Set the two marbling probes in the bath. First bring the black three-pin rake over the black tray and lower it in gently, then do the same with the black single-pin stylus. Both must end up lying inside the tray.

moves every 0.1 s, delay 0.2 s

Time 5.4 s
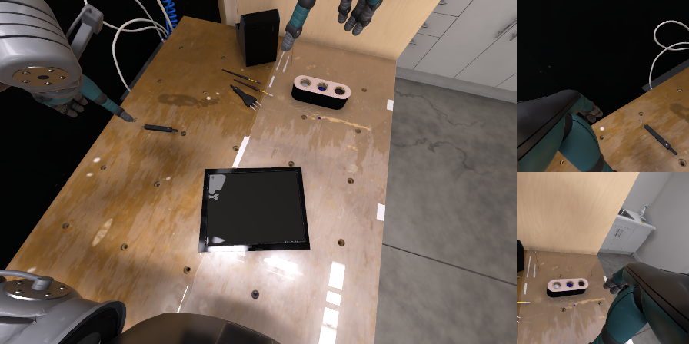C569 R519549326489599508583504556096t515488623i521606624m504606625r487607622e571518248 L415583315506599511595498468096t515512623i521394624m504394625r487393622e360532252

hold
R500498500 L500498500
R500493500e500493500 L500493500e500493500
R500486500e500486500 L500486500e500486500
R500480500e500480500 L500480500e500480500
R500476500e499478500 L500476500e500478499
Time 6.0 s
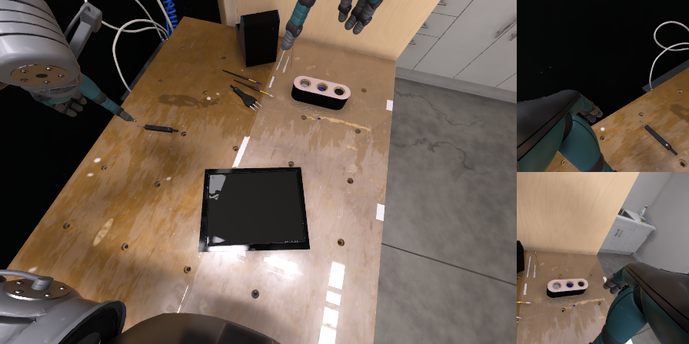C569 R519549326489599508583504556096t515488623i521606624m504606625r487607622e570519248 L415582315506599511595498468096t515512623i521394624m504394625r487393622e360533252

R500473500e499477499 L500474500e501476499
R500476500e499478500 L500476500e500478500
R500478500e500478500 L500478500e500479500
R500479500e500478500 L500479500e500479500
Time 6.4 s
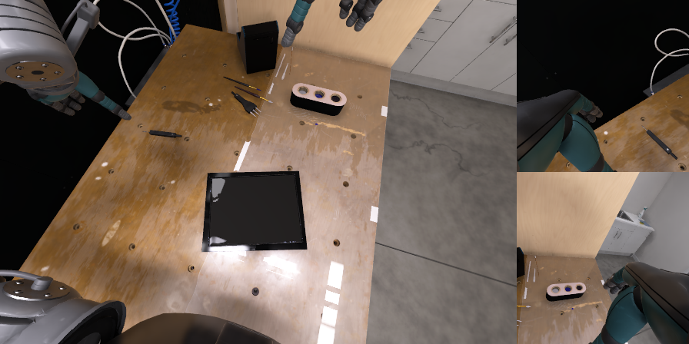C569 R519548326489599508583504556096t515488623i521606624m504606625r487607622e570519248 L415581315506599511595498467096t515512623i521394624m504394625r487393622e361533251

R500479500e500478500 L500479500e500478500
R500479500e500479500 L500479500e500478500
R500479500e500479500 L500479500e500479500
R500480500e500479500 L500480500e500479500
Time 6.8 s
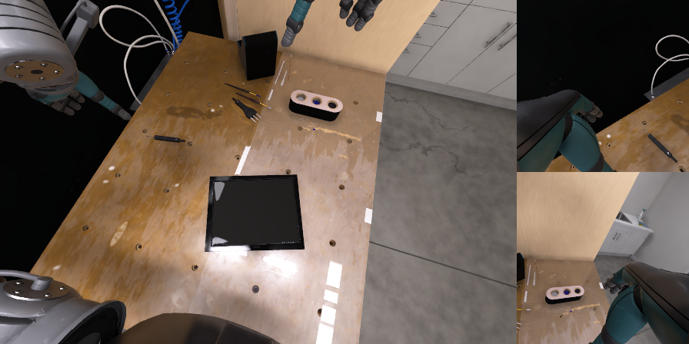C569 R519548326489599508583504556096t515488623i521606624m504606625r487607622e570518248 L415581315506599511595498467096t515512623i521394624m504394625r487393622e361533251

R500479500e500479500 L500479500e500479500
R500478500e500479500 L500478500e500479500
R500479500e500479500 L500479500e500479500
R500481500e501480501 L500481500e500480501
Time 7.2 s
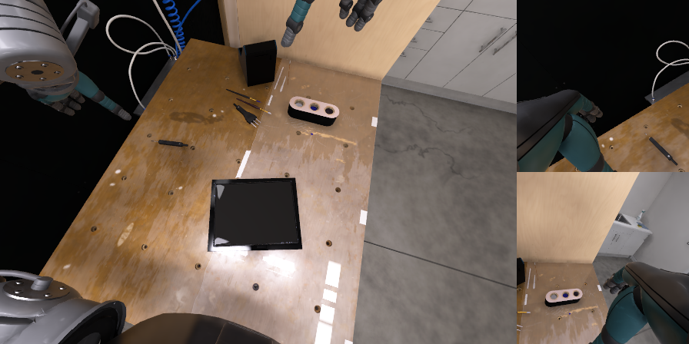C569 R519548326489599508583504556096t515488623i521606624m504606625r487607622e570518248 L415581315506599511595498467096t515512623i521394624m504394625r487393622e361533251

R500485500e502481501 L500485500e499481502
R500491500e502487501 L500491500e499487501
hold
hold
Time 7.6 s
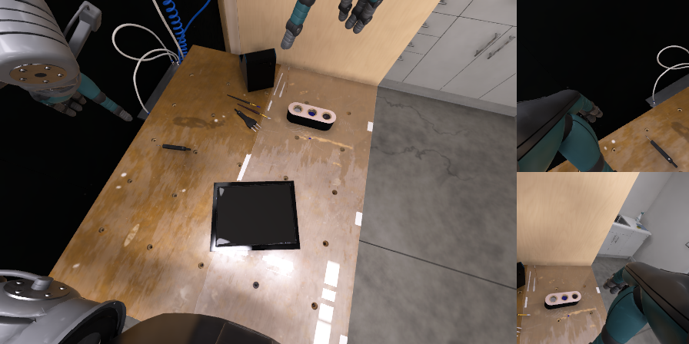C569 R519549326489599509583504556096t515488623i521606624m504606625r487607622e570519248 L415582315506599511595498468096t515512623i521394624m504394625r487393622e360533252

hold
hold
hold
hold
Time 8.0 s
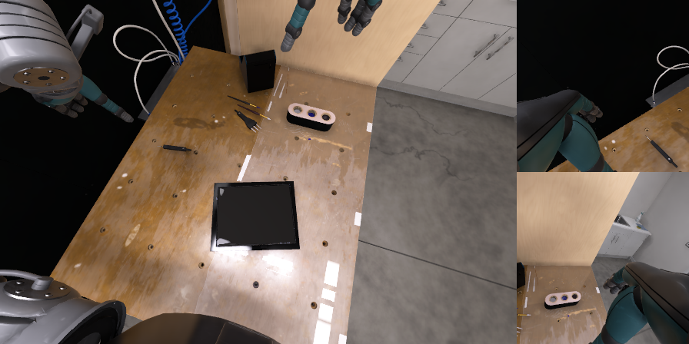C569 R519550326489599508583504556096t515488623i521606624m504606625r487607622e571518248 L415583315506599511595498468096t515512623i521394624m504394625r487393622e360533252

Li498500500m500512501r500507501
Li496500500m500543488r500533498
Li495500500m501559464r502561474
Lm502545454r502555453
Li498500500m502521465r505531450
Lm501505485r502508472
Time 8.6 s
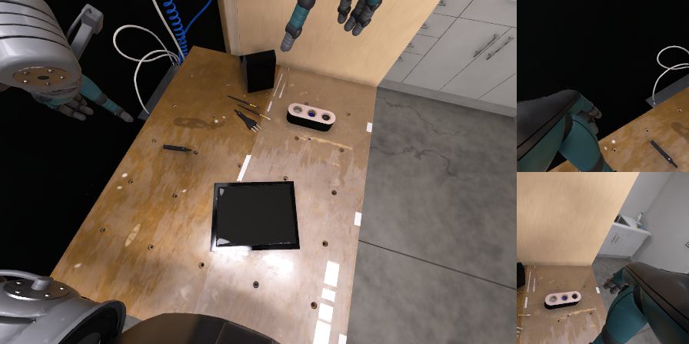C569 R519550326489599508583504556096t515488623i521606624m504606625r487607622e571518248 L415583315506599511595498468082t515512623i517394624m504436613r485429618e360532252

Lm501502493
Lm500500495r500500495
L501501501t500490501i499510501
L504504503t500488501i499511501e506491502
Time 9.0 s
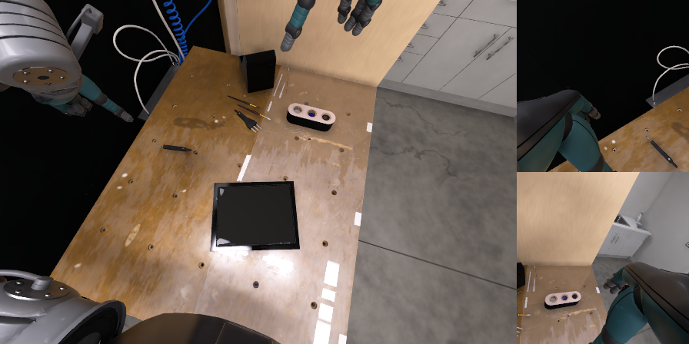C569 R519550326489599508583504556096t515488623i521606624m504606625r487607622e571518248 L415583315506599511595498468072t515512623i516395624m506457578r490460570e360532252

L505506504t500486501i500513501e507488502
L503504503t500488500i500513500
Lt500487500i500513500
Lt500487500i500512500
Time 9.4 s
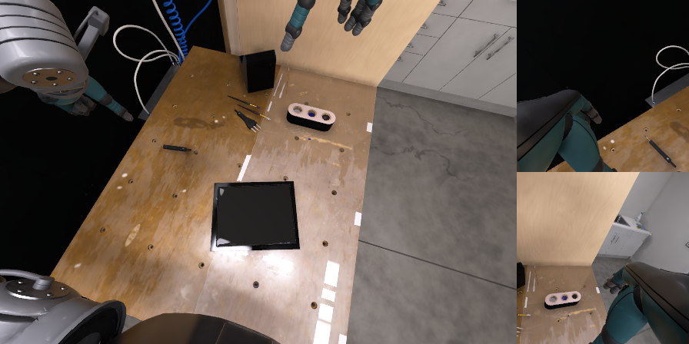C569 R519549326489599508583504556096t515488623i521606624m504606625r487607622e571518248 L416584316506599511595498467054t515500624i515406625m506456574r490460566e362530252

Lt500488500i500512500
Lt500490500i500505500
L499500502t500498500i500505500
L497501505500501499500t500498500
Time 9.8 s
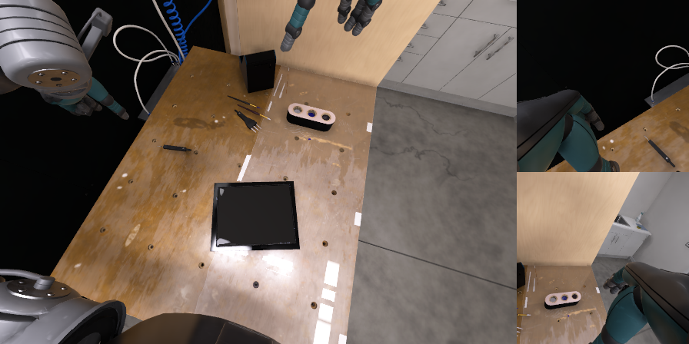C569 R519550326489599508583504556096t515488623i521606624m504606625r487607622e571518248 L417584316506599511595498468031t515485624i515422625m506456574r490460566e363529253

L495502509500503497500i500503500
L493503514501504496500t501486497i502514497m500500498r500500498
L491504518501504496500t500496499i500505499m500500499r500500499
L488507522501505496500t500501500i500498500m500500501r500500501
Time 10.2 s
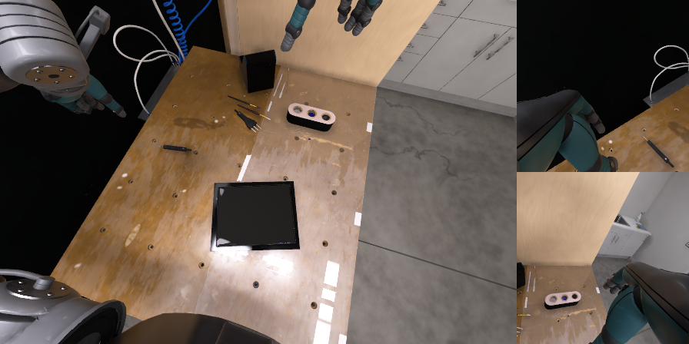C569 R519550326489599508583504556096t515488623i521606624m504606625r487607622e571518248 L416585318508599511594496466025t515481624i515426625m506456574r490460566e361531252

L486509525501506496500r500500501e489528501
L484512527501508496500i499495501m500500501e489533501
L483516530502509497500e490537502
L481521532502510498500e492541504
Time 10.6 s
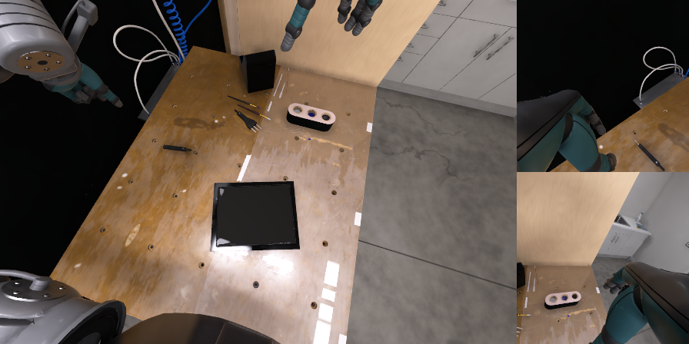C569 R519550326489599508583504556096t515488623i521606624m504606625r487607622e571518248 L411587327515598511591491459021t515478624i516429625m506457574r490460566e357540252

L481526533502511499500e494545505
L483532533501512500500e497548507
L486538534501513502500e501552509
L490544534501515503500e506553510
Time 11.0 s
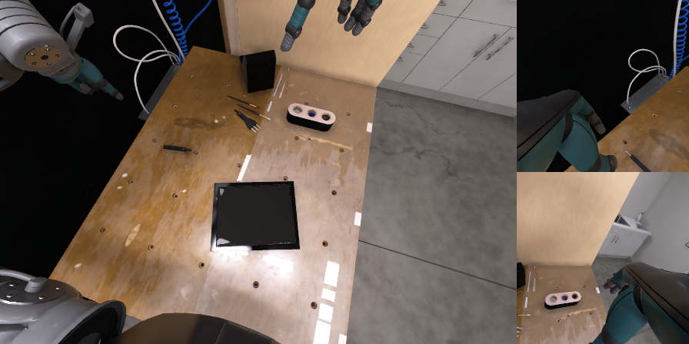C569 R519550326489599509583504556096t515488623i521606624m504606625r487607622e571518248 L403596340520597510583489446023t515479624i515427625m506457574r490460566e354557253

L496548533500517505500
L502554531499519508500
L512555531500520510500e521549516
L520557529500522511500e526549517
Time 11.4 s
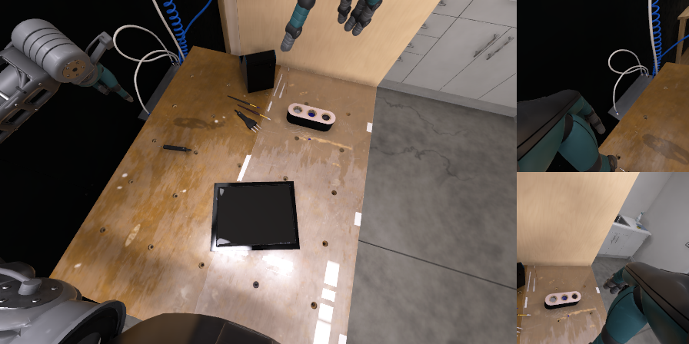C569 R519550326489599508583504556096t515488623i521606624m504606625r487607622e571518248 L399613353518598506570491430023t515480624i515427625m506457574r490460566e356578258

L530556526499524513500e531546518
L538554524500526515500e536543518
L546549523501527517500e540539519
L553545520501528518500e542534519
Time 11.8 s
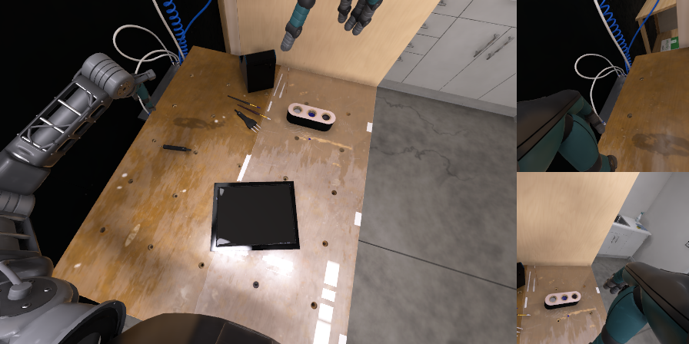C569 R519549326489599508583504556096t515488623i521606624m504606625r487607622e571518248 L406636365503600500546499411023t515480624i515427625m506457574r490460566e366598265

L559537518501528519500e544529518
L563530516502528519500e545524517
L566523513504528519500e545520515
L566517511505528520500e544516513
